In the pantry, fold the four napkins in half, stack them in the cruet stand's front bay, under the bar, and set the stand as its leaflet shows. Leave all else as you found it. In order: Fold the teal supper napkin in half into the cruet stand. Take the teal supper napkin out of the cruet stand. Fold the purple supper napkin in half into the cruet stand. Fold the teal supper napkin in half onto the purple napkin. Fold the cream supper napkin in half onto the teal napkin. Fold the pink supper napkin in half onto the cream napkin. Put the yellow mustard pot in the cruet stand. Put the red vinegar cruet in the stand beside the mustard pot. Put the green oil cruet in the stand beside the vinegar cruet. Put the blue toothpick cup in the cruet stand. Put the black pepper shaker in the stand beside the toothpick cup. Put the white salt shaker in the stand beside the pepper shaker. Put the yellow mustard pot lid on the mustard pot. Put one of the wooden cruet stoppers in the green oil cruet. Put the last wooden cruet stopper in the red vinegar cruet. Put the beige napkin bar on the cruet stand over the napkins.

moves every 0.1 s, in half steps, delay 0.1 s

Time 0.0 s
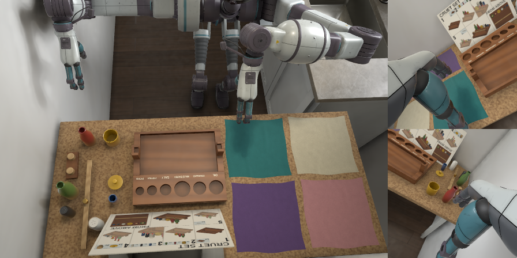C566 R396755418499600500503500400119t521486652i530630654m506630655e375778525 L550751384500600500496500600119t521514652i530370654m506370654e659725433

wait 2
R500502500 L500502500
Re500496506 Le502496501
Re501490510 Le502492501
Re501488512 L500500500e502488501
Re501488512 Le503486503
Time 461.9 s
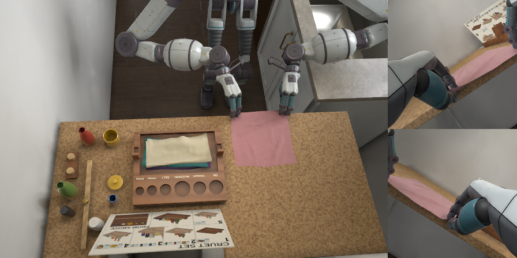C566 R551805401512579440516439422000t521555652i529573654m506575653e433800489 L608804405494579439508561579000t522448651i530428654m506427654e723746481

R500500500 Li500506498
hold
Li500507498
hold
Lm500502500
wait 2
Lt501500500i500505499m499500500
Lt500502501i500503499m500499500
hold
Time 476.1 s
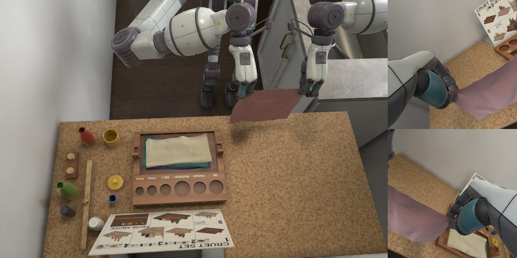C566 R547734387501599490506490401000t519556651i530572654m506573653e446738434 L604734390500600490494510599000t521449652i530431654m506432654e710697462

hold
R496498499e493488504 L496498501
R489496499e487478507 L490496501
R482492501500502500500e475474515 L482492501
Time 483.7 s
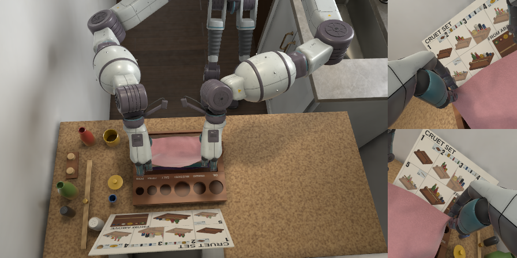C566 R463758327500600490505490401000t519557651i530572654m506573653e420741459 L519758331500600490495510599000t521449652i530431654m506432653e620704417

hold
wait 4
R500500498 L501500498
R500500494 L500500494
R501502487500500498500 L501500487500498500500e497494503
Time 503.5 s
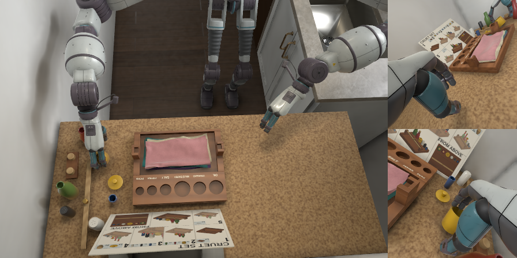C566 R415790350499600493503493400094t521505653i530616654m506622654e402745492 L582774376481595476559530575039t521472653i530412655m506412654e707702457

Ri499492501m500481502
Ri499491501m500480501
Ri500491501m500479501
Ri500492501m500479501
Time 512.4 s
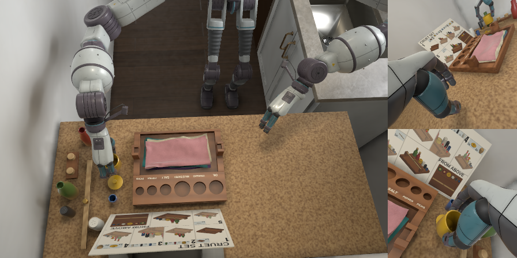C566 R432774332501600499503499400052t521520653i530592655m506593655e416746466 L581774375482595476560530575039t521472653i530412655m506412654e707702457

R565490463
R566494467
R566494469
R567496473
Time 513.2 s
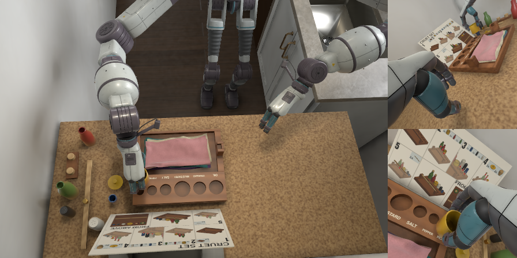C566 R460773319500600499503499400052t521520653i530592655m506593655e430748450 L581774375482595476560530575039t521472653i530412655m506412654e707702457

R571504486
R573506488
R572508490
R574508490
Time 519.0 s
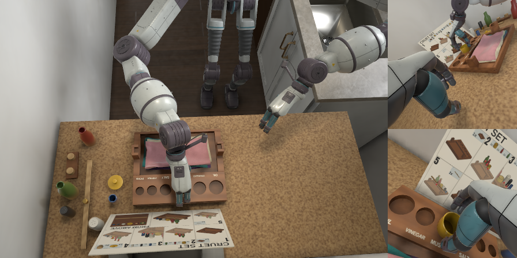C566 R495784313500600499503499400076t521509653i530606655m506606655e444755440 L581774375482595476560530575039t521472653i530412655m506412654e707702457

R472438513
R452446521
R437464526
R425476529
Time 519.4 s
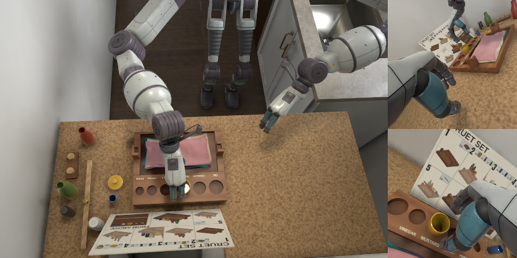C566 R486773317500600498503498400076t521509653i530606655m506606655e437750443 L581774375481595476560530575039t521472653i530412655m506412654e707702457

R425482529
R425486529
R425488529e456486540
R425488531e456484540
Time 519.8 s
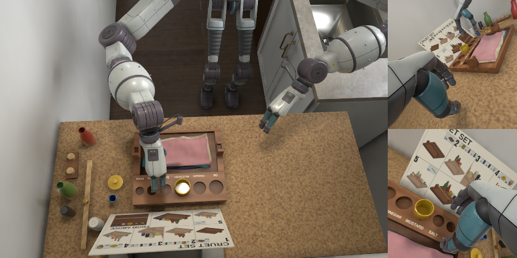C566 R470770324500600499503499400076t521509653i530606655m506606655e428748452 L581774375481595476560530575039t521472653i530412655m506412654e707702457

R423488532e459486541
R424492534
R426490535
R429492539
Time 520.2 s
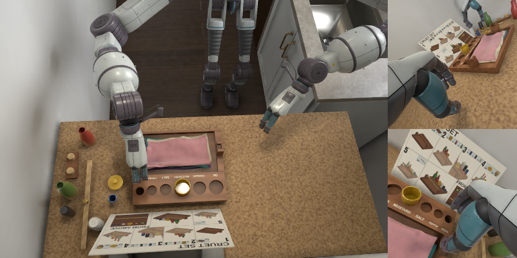C566 R454768331500600499503499400076t521509653i530606655m506606655e419746461 L581774375481595476560530575039t521472653i530412655m506412654e707702457

R429490539
R428490541
R430494542
R430492542e464480553
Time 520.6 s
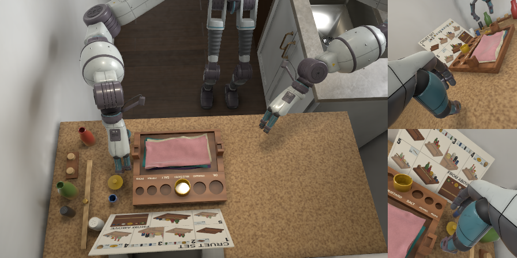C566 R440765340500600498503498400076t521509653i530606655m506606655e412744472 L581774375481595476560530575039t521472653i530412655m506412654e707702457

R431494544
R429494545
R430494542500502500500
R430494542
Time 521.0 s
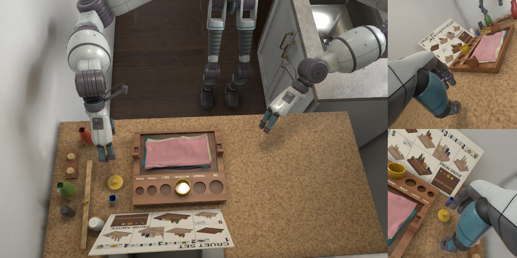C566 R425764349500600498503498400076t521509653i530606655m506606655e405740483 L581774375481595476560530575039t521472653i530412655m506412654e707702457

R431496544
R430498542
R430500540
R427504539
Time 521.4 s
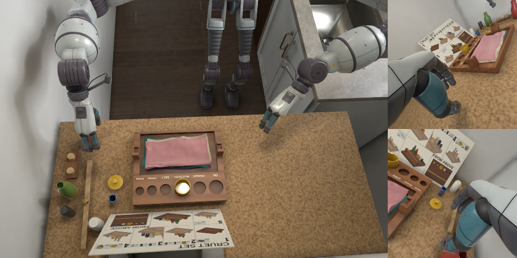C566 R411764358500600499502499400076t521509653i530606655m506606655e400736494 L581774375481595476560530575039t521472653i530412655m506412654e707702457

R429508537
R442514531
R458520523
R476522512
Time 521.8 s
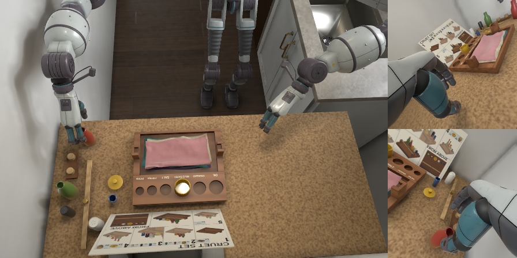C566 R398766365500600498502498400076t521509653i530606655m506606655e397733502 L581774375481595476560530575039t521472653i530412655m506412654e707702457

R489520505
R498512500
hold
hold
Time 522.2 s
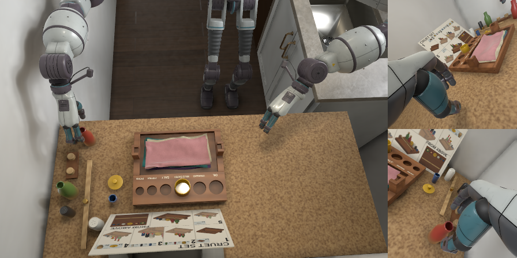C566 R397769366500600499502499400076t521509653i530606655m506606655e397733503 L581774375482595476560530575039t521472653i530412655m506412654e707702457

hold
R500508500
R500520500
R498532500e499498502
R498536500e499498502
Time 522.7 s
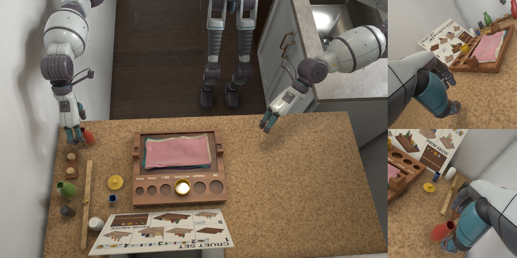C566 R397772366500600499502499400076t521509653i530606655m506606655e397733504 L581774375482595476560530575039t521472653i530412655m506412654e707702457

R498538500e499498502
R500544500
R500542500
R500540500
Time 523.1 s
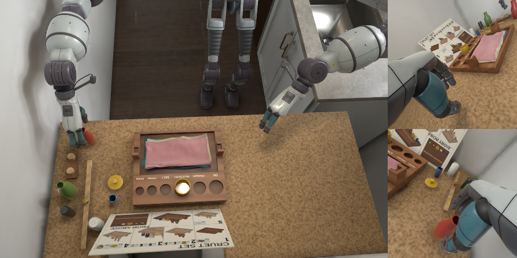C566 R397781366500600499502499400076t521509653i530606655m506606655e397733505 L581774375482595476560530575039t521472653i530412655m506412654e707702457

R500532500
R500528502
R500520500
R500514500
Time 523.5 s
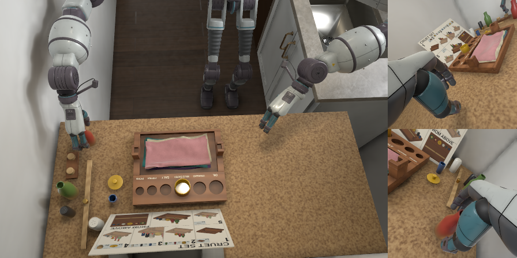C566 R397787366500600499502499400076t521509653i530606655m506606655e397734505 L581774375482595476560530575039t521472653i530412655m506412654e707702457

hold
hold
hold
Rt500504500i500497500m500496500
Rt500505500i500495500m500495500
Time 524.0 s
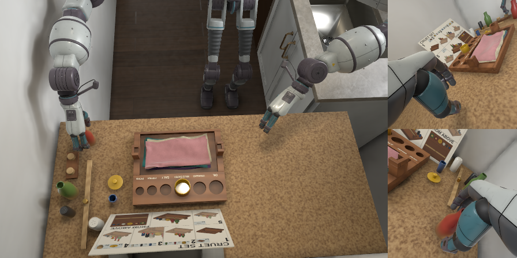C566 R397788366500600499502499400075t521510653i530606655m506606655e397735505 L581774375482595476560530575039t521472653i530412655m506412654e707702457

Rt500505500m500495500
Rt500504500i500495500m500495500
Rt500504500i500495500m500495500
Rt500504500i500495500m500495500
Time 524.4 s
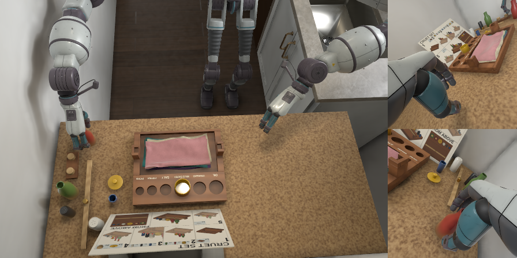C566 R397788366500600499502499400063t521516653i530599655m506599655e397735505 L581774375482595476560530575039t521472653i530412655m506412654e707702457

Rt500504500i500495500m500494500
Rt500504500i500495500m500494500
Rt500504500i500495500m500494500
Rt500504500i500495500m500494500
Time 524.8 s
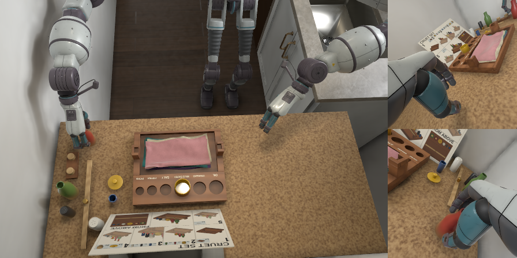C566 R397788366500600499502499400051t521520653i530593655m506592655e397735505 L581774375482595476560530575039t521472653i530412655m506412654e707702457

Rt500504500i500495500m500494500
Rt500504500i500495500m500494500
Rt500504500i500495500m500500499
Rt499500500i500494500
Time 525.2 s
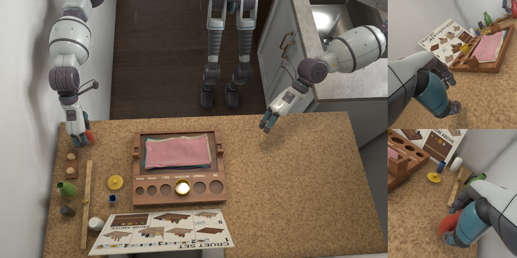C566 R397788366500600499502499400042t522524653i530587655m506587655e397735505 L581774375482595476560530575039t521472653i530412655m506412654e707702457

Rt500503499i500498499m500498499
Rt501509498i500495498m500495499
Rt502516497i500492498m500493499
Rt501517497i500490498m500494499
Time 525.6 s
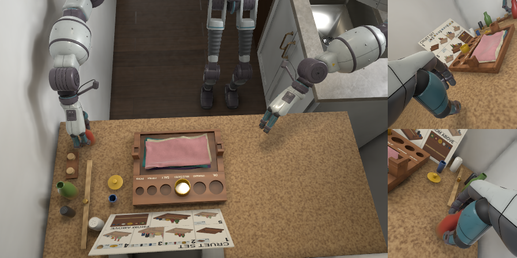C566 R397788366500600499502499400040t522525653i530586654m506586654e397735505 L581774375482595476560530575039t521472653i530412655m506412654e707702457

R500500500m500494499
Ri499489497m501493498
Rt501511499i499493499m501495499
hold
Rm500495499
R500496500
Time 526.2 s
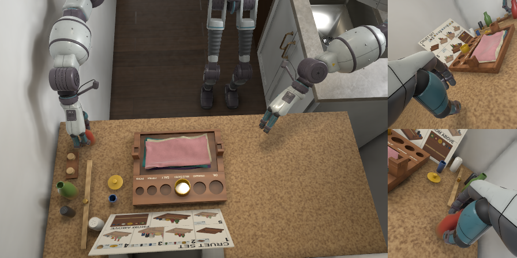C566 R397788366500600499502499400040t522526653i530586655m506586655e397735505 L581774375482595476560530575039t521472653i530412655m506412654e707702457

R500488500
R502476500
R504462499
R511446495
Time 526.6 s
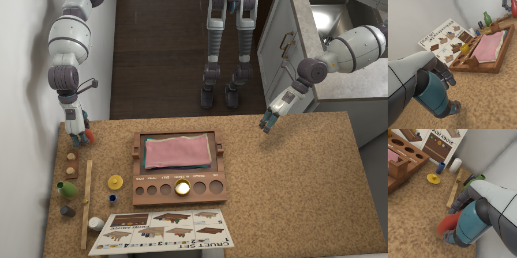C566 R397783366500600499502499400040t522525653i530586655m506585655e397734505 L581774375482595476560530575039t521472653i530412655m506412654e707702457

R523434492t500513497i500492498
R536430487t500515497i500491498m500494498
R547436484t501517497i500490498m500493498
R555446480
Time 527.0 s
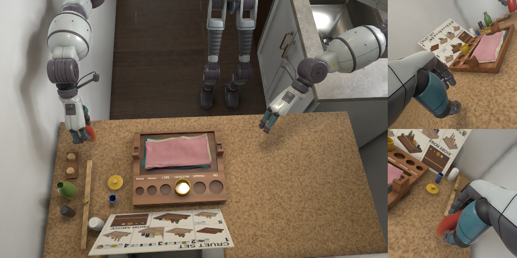C566 R404770363500600499502499400039t522526653i530585655m505585655e398734501 L581774375482595476560530575039t521472653i530412655m506412654e707702457

R563458478
R568466475i499490497
R571474470
R573478469e518508450
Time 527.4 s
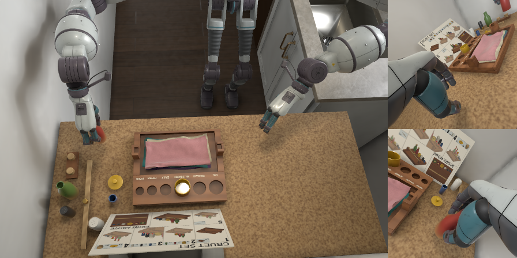C566 R417763358500600499502499400039t522526653i530585654m505585655e401737493 L581774375482595476560530575039t521472653i530412655m506412654e707702457

R573484469
R572484467
R572488467500498500500
R572490467
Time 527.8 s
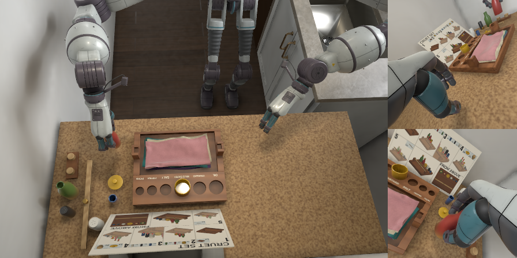C566 R433760351500600499502499400039t522526653i529585654m505585655e405739483 L581774375482595476560530575039t521472653i530412655m506412654e707702457

R572492467
R572494467
R575494469
R575496469t500516497i500490498e532506448
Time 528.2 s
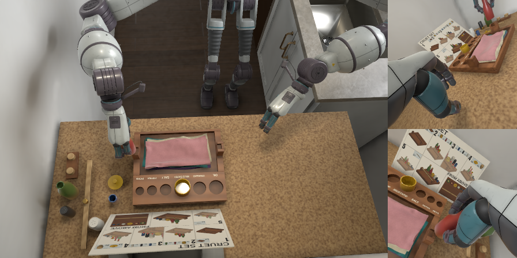C566 R448758344500600499503499400039t522526653i529585654m505585655e411742472 L581774375482595476560530575039t521472653i530412655m506412654e707702457

R575498469e533504450
R572500467e535506450
R573502469e537508451
R573504469e539508451
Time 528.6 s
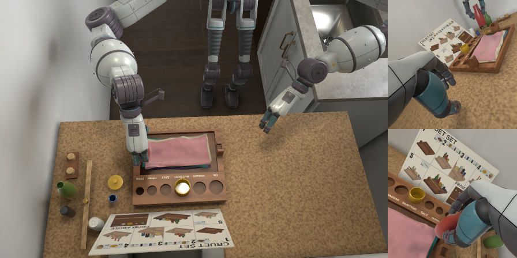C566 R463759337500600499503499400039t522526653i530585655m505585655e419744461 L581774375482595477560530575039t521472653i530412655m506412654e707702457

R573500469e540506453
R575506469e542506452
R575504469
R573506469
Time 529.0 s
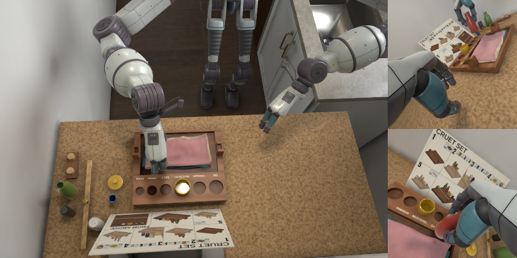C566 R478760330500600499503499400039t522526653i530585655m505585655e427745451 L581774375482595476560530575039t521472653i530412655m506412654e707702457

R573506469
R572510467
R572510467
R570514468
